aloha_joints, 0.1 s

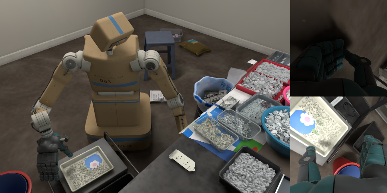R joints 44 41 115 49 -100 45, 647 -252 424, 34 22 -91, 93 -25 28, 156, tips 0 -96 181, 43 93 184, 14 93 184, -14 93 184, -43 93 184. L joints 22 31 57 44 -24 166, 555 495 15, 54 5 -84, 84 7 54, 0, tips 0 22 181, 43 4 172, 14 4 172, -14 4 172, -43 4 172. Torso joints 23. Camera 1357 188 1457, -78 1 -63, 1 100 0
[0.380, 0.535, 1.003, 0.764, -0.415, 2.904, 0.00, 0.000, 0.022, 0.181, 0.043, 0.004, 0.172, 0.014, 0.004, 0.172, -0.014, 0.004, 0.172, -0.043, 0.004, 0.172, 0.774, 0.719, 2.014, 0.852, -1.749, 0.780, 1.00, 0.000, -0.096, 0.181, 0.043, 0.093, 0.184, 0.014, 0.093, 0.184, -0.014, 0.093, 0.184, -0.043, 0.093, 0.184, 0.023]

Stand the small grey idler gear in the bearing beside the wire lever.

[0.381, 0.535, 1.000, 0.769, -0.415, 2.898, 0.00, 0.000, 0.019, 0.180, 0.043, 0.005, 0.172, 0.014, 0.005, 0.172, -0.014, 0.005, 0.172, -0.043, 0.005, 0.172, 0.774, 0.719, 2.014, 0.852, -1.749, 0.780, 1.00, 0.000, -0.096, 0.181, 0.043, 0.093, 0.184, 0.014, 0.093, 0.184, -0.014, 0.093, 0.184, -0.043, 0.093, 0.184, 0.023]
